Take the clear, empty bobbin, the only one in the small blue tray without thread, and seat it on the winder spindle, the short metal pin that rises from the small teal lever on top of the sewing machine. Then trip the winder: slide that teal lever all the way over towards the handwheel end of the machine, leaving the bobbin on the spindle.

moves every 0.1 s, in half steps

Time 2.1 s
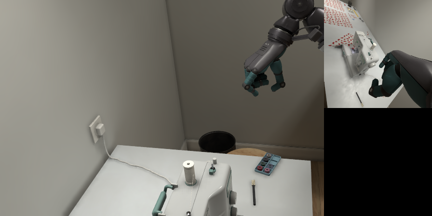C530 R550625455502600491404499472018t517522605i517572605m507536587r491532578l482532571e591589458

R518570586497510498500t501504499i501495500
R518572586497510498500t501504500
R517572583497510498500t500500499i500497499m500500499
R517572583497512498500t500506498i501492497m500499496r500499496l501500497
R519574584497510498500t500500499i500499500m499500500r500499500l500501500
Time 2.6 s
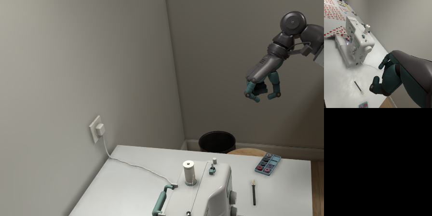C530 R555644478502599485402499481007t517528603i518565604m507536585r492531577l482532569e596605476

R518574582498510496500t500502500i500498500m500500501r500499500
R519576580499508497500t500499501i499504501m500501502r500500501
R520576578498506499500t500499501l501500501
R521578576500506500500
R522580575501504498500
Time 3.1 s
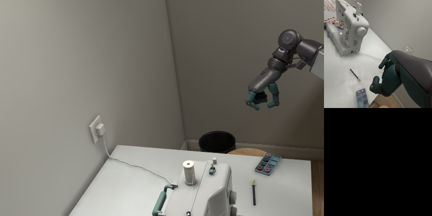C530 R560665499502598483401500487010t517527604i517568605m506537587r492531578l482532570e601621494

R521582572
R521586567
R524588560
R527594545
R528600528
